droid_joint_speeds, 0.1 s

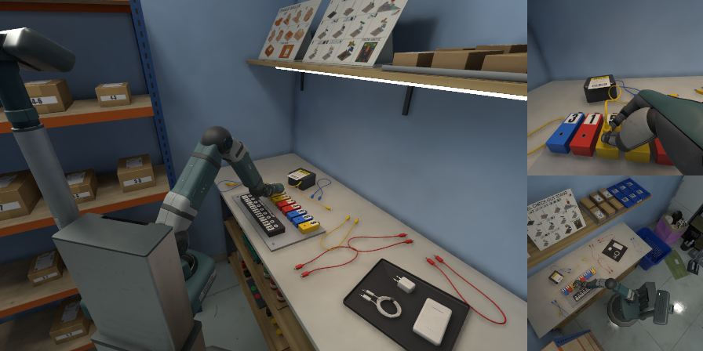R joints 17 40 109 -27 59, 699 -162 61, 65 34 -68, 49 -87 4, 1, tips 18 34 125, 16 55 125, 7 45 63. Torso joints 603. Base. Camera -438 -438 742, 86 25 -45, 26 -96 -3

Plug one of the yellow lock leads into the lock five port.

[0.00, -0.04, 0.02, 0.02, 0.00, 0.97, -0.001, -0.012, 0.000, -0.007, 0.032, 0.001, 0.000, 0.000, 0.000, 0.001, 0.000, 0.000, 0.00]
